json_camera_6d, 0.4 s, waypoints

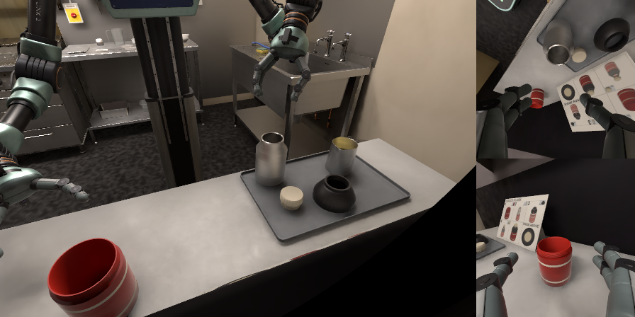R -332 102 397, 80 44 -40, -59 47 -66, 117, tips 0 -68 145, 12 67 147, -12 67 147. L 93 -161 569, -26 96 5, 88 26 -39, 74, tips 0 46 145, 12 -44 147, -12 -44 147. Base. Camera 462, -1 -82 -58
{"right": {"position": [-0.332, 0.102, 0.397], "rotation": [0.104, -0.763, -0.638, -0.589, 0.469, -0.658], "gripper": 0.117, "thumb": [0.000, -0.068, 0.145], "index": [0.012, 0.067, 0.147], "middle": [-0.012, 0.067, 0.147]}, "left": {"position": [0.093, -0.161, 0.569], "rotation": [0.391, 0.062, 0.918, 0.882, 0.261, -0.393], "gripper": 0.074, "thumb": [0.000, 0.046, 0.145], "index": [0.012, -0.044, 0.147], "middle": [-0.012, -0.044, 0.147]}, "base": [0.000, 0.000, 0.000]}

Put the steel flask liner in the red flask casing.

{"right": {"position": [-0.326, 0.164, 0.437], "rotation": [0.100, -0.762, -0.639, -0.589, 0.473, -0.656], "gripper": 0.116, "thumb": [0.000, -0.068, 0.145], "index": [0.012, 0.066, 0.146], "middle": [-0.012, 0.066, 0.146]}, "left": {"position": [0.094, -0.100, 0.612], "rotation": [0.391, 0.062, 0.918, 0.882, 0.262, -0.393], "gripper": 0.074, "thumb": [0.000, 0.047, 0.146], "index": [0.012, -0.045, 0.147], "middle": [-0.012, -0.045, 0.147]}, "base": [0.000, 0.000, 0.000]}
